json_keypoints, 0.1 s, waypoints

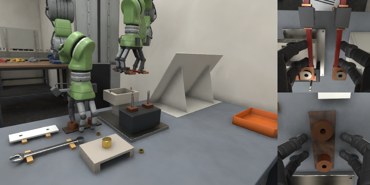R 386 -176 14, 0 0 -100, -98 -21 0, 57, tips 18 -35 146, 18 37 146, -18 38 146, -18 -38 146. L 280 46 181, 0 0 -100, -20 98 0, 52, tips 18 34 146, 18 -34 146, -18 -34 146, -18 34 146. Base. Camera 948 -262 271, -86 45 -25, 46 89 5
{"right": {"points": [386.0, -176.3, 134.5, 423.5, -168.1, 14.4, 348.4, -184.5, 14.5], "thumb": [18.4, -35.4, 146.4], "index": [18.4, 37.3, 146.2], "middle": [-18.4, 37.9, 146.2], "ring": [-18.4, -37.7, 146.1]}, "left": {"points": [280.2, 46.3, 301.2, 273.1, 81.2, 181.1, 287.5, 10.8, 181.3], "thumb": [18.4, 34.0, 146.3], "index": [18.4, -33.9, 146.3], "middle": [-18.4, -33.7, 146.3], "ring": [-18.4, 34.2, 146.5]}, "base": [0.0, 0.0, 0.000]}

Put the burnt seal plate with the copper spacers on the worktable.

{"right": {"points": [385.7, -176.1, 149.5, 424.7, -168.2, 29.5, 347.2, -184.4, 29.4], "thumb": [18.3, -35.1, 146.4], "index": [18.4, 38.9, 146.3], "middle": [-18.4, 40.3, 146.2], "ring": [-18.4, -40.7, 146.2]}, "left": {"points": [280.4, 45.8, 302.9, 274.8, 73.6, 182.8, 285.7, 17.1, 183.0], "thumb": [18.4, 14.8, 141.3], "index": [18.4, -4.1, 136.5], "middle": [-18.4, -5.0, 137.4], "ring": [-18.4, 4.5, 137.8]}, "base": [0.7, -0.2, -0.001]}
